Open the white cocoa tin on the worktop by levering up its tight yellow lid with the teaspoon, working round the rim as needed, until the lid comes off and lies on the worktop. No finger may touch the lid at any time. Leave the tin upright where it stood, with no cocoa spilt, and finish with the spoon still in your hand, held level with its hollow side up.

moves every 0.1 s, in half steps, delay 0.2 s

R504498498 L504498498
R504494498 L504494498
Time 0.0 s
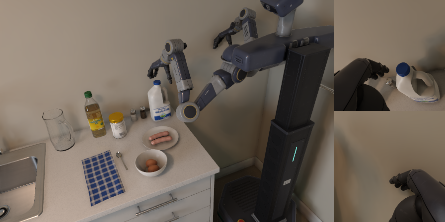C533 R573635612493600499425495566096t515488623i521606624m504606625r487607622l472604602e594631537 L482644547500600506574504433096t515512623i521394624m504394625r487393622l472396602e511656481

R502482498e500484500 L502480498e500484500
R502466498e500466498 L502464498e500466500
R504452498e500456500 L504452498e498456500
R504452498e500456502 L504452498e498456502
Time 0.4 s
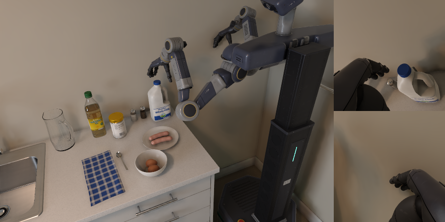C533 R573632612493600499425496566096t515488623i521606624m504606625r487607622l472604602e594629538 L481641547500600506574504433096t515512623i521394624m504394625r487393622l472396602e510654482

R504454498e500458502 L504452498e498456502
R504458500e500460500 L504458500e500460500
R502460500e500462500 L502460500e502462500
R502464498e500464498 L502462498e504464498
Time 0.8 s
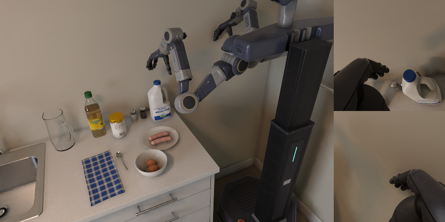C533 R573622612493600499425496566096t515488623i521606624m504606625r487607622l472604602e594619538 L482630547500600506574504433096t515512623i521394624m504394625r487393622l472396602e510644482

R504474498e502470494 L504472498e508474499
R504488498 Le506490498
L504498498
hold
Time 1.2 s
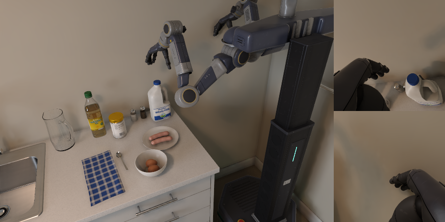C533 R573615612493600499425495566096t515488623i521606624m504606625r487607622l472604602e594611537 L482624547500600506574504433096t515512623i521394624m504394625r487393622l472396602e511636482

hold
hold
hold
Li499500500m500508500r500503501
Li497500500m500530494r500525500l501510505
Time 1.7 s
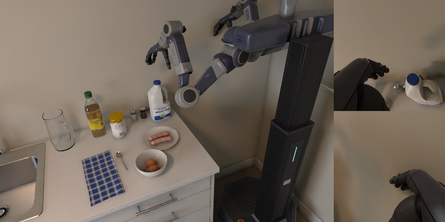C533 R573615612493600499425496566096t515488623i521606624m504606625r487607622l472604602e594611537 L482624547500600506574504433096t515512623i521394624m504394625r487393622l472396602e511636481

Li495500500m501553474r501555484l504540505
Li495500500m502552453r502560458l507562484
Lm502531456r503539446l506553457
Lm501510474r502514464l503526455
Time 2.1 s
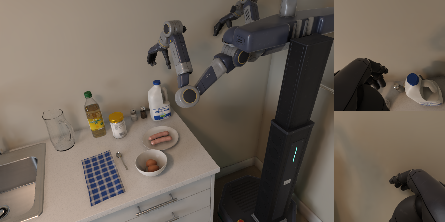C533 R573615612493600499425496566096t515488623i521606624m504606625r487607622l472604602e594611537 L482624547500600506574504433081t515512623i517395624m505437611r488434615l474422610e511636481

Ll500503472
Lr500500498l500500493
Lm500500499r500500496l500499496
L500502494500498500500t500496501i500509502
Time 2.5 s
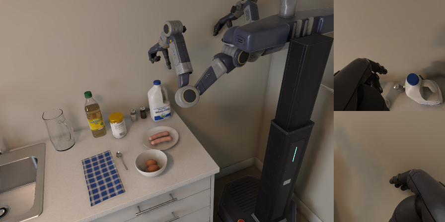C533 R573615612493600499425496566096t515488623i521606624m504606625r487607622l472604602e594611537 L482624547500600506574504433072t515512623i515395624m506456575r490460570l478461562e511636481

L486520469500486500500t500488501i500517499r500500497
L472540442502472500500t500489501i500516497
L467548429502466500500t500488499i500512490
L467550428500464498500t500490494i501512484e545554493
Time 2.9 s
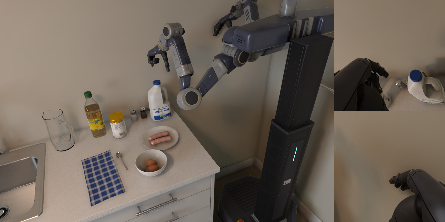C533 R573615612493600499425496566096t515488623i521606624m504606625r487607622l472604602e594611537 L479627543500600506579504439058t515505624i515408625m506456574r490460566l478461560e513638480

L467550429500464498500t500488487i501511487e539562515
L467550431500466500500t500488484i501510492e536562527
L467550431500466500500t501490487i501510498e534556530
L467548431500466500500t501488494i500505500e532548528
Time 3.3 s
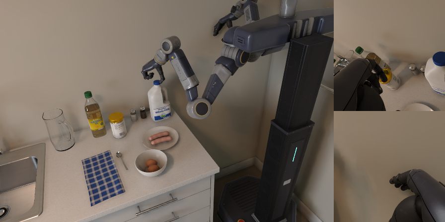C533 R573615612493600499425496566096t515488623i521606624m504606625r487607622l472604602e594611537 L471639527499600507593504462035t516490616i516424609m506456574r490460566l478461559e523650479

L467548431500466500500t501490498i501505500e528542534
L465548429500464500500t500494499i500502499e521540544
L465550431500464498500t500492497i502511495m500500498r500499498l501500498e514536551
L465550431500466500500t500501500i500502500m500501500r499500500l501500500e510530551
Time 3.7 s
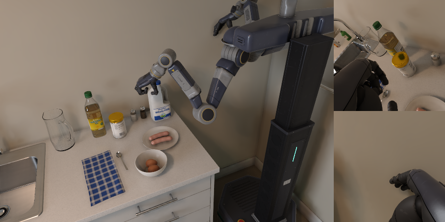C533 R573615612493600499425496566096t515488623i521606624m504606625r487607622l472604602e594611537 L463650512498600508599503488018t517477607i517431608m506456574r490460566l478461559e530661486

L465550431500466500500t501499500m500500501r500500501e506524551
L467548431500466500500t501500501i500498502r500500501e501518548
L467548431500466500500t501491497i502509496m500500499r500500498l500500499e495512546
L465550433500466500500t500499500i500500501m501500500r500500499l500500501e494506534
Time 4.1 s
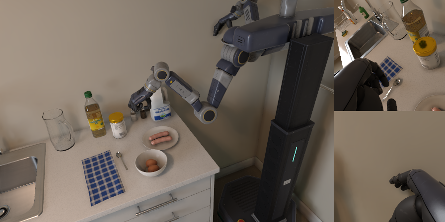C533 R573615612493600499425496566096t515488623i521606624m504606625r487607622l472604602e594611537 L455661499497600508599502511014t517474606i518435607m506457574r490460566l479461559e533668497

L464550441500470500500i499498501m501500500
L465548449500474500500t500503502m500500501r500500501l500500501
L467548458500480502500
L466548466500484502500
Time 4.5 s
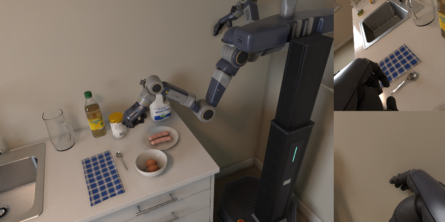C533 R573615612493600499425496566096t515488623i521606624m504606625r487607622l472604602e594611537 L446674483497600508593500538011t517472606i518435608m507457574r490460565l479461560e532670503

L468550476500488502500
L467550484500494502500
L469550490
L469548492
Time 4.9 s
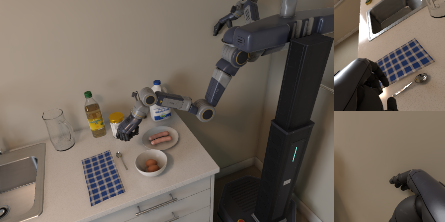C533 R573615612493600499425496566096t515488623i521606624m504606625r487607622l472604602e594611537 L439686476496600508588500547012t518472607i517434608m506457574r490460566l479461560e531669503

L470550492
L470552492
L470550494
L472546494
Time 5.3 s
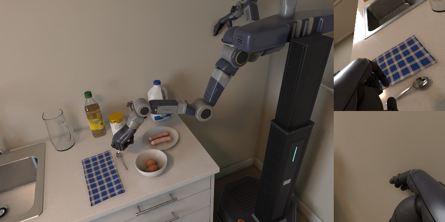C533 R573615612493600499425496566096t515488623i521606624m504606625r487607622l472604602e594611537 L431698474496600508588500548012t518472607i517434608m506457574r490460566l479461560e529668503

L486528495
L498506498
hold
L504496500500498500500
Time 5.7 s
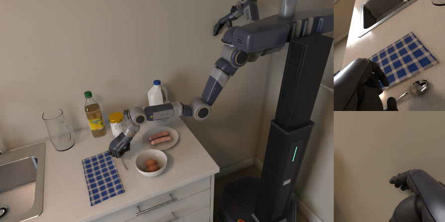C533 R573615612493600499425496566096t515488623i521606624m504606625r487607622l472604602e594611537 L426706473496600508588500548012t518472607i517434608m506457574r490460566l479461560e526666503

hold
hold
hold
hold
L504496498
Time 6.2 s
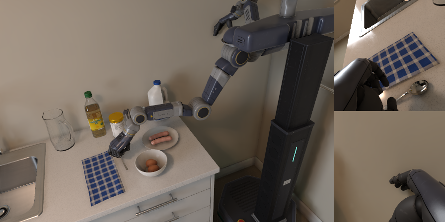C533 R573615612493600499425496566096t515488623i521606624m504606625r487607622l472604602e594611537 L426706473496600508587500549012t518472607i517434608m506457574r490460566l479461560e526666503

hold
hold
L504498498
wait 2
L502516498
L502534500
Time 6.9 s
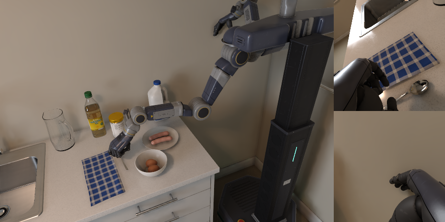C533 R573615612493600499425496566096t515488623i521606624m504606625r487607622l472604602e594611537 L426706473496600508587500548012t518472607i517434608m506457574r490460566l479461560e526666503

L502536500
L502528500
L502524498
L502522498
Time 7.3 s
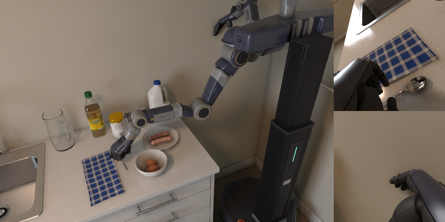C533 R573615612493600499425496566096t515488623i521606624m504606625r487607622l472604602e594611537 L426711473496600508587500548012t518472607i517434608m506457574r490460566l479461560e527667503

L502518498
L504514500
L504512500
L502510500
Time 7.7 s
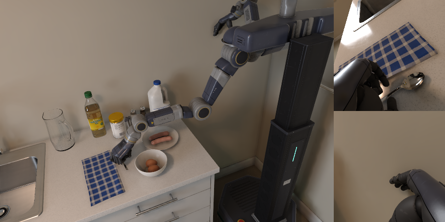C533 R573615612493600499425496566096t515488623i521606624m504606625r487607622l472604602e594611537 L426716473496600508587500548012t518472607i517434608m506457574r490460566l479461560e527667503

L502506498
hold
hold
hold
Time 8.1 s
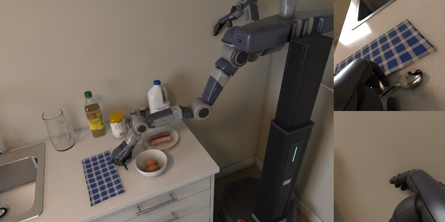C533 R573615612493600499425496566096t515488623i521606624m504606625r487607622l472604602e594611537 L426719473496600508587500548012t518472607i517434608m506457574r490460566l479461560e527667503

L504492500
L502490500t500496500i501504500
L502492500t500495500i501505500
hold
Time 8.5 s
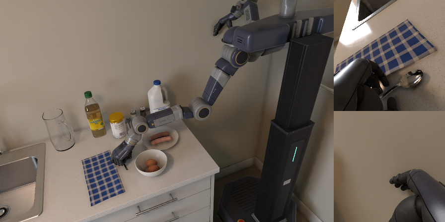C533 R573615612493600499425496566096t515488623i521606624m504606625r487607622l472604602e594611537 L426719473496600508587500548011t518472607i517434608m506457574r490460566l479461560e527667503

Li500505500
Lt500499500i500505500
Lt500498500i500505500
Lt500497500i501505500
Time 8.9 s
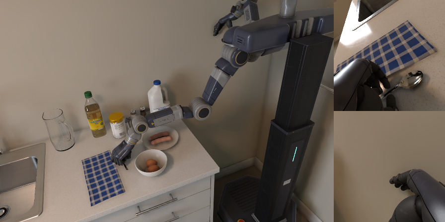C533 R573615612493600499425496566096t515488623i521606624m504606625r487607622l472604602e594611537 L426718473496600508587500548004t518467607i518440608m506457574r490460566l479461560e527667504

Lt500497500i501505500
Lt500497500i501505500
Lt500497500
Lt500501499i500501499
